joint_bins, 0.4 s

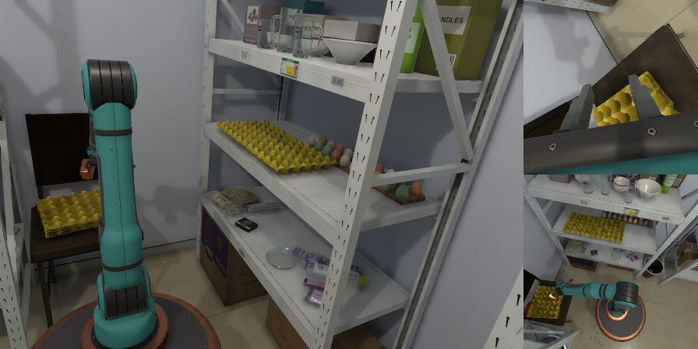R joints -14 0 131 -48 31 -27, 646 62 721, 49 -27 -83, -84 11 -53, 46. Base. Camera -827 -140 1410, 89 -24 -39, -22 -97 10

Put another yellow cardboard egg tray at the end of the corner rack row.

105 139 141 94 100 145 107 128 128 128
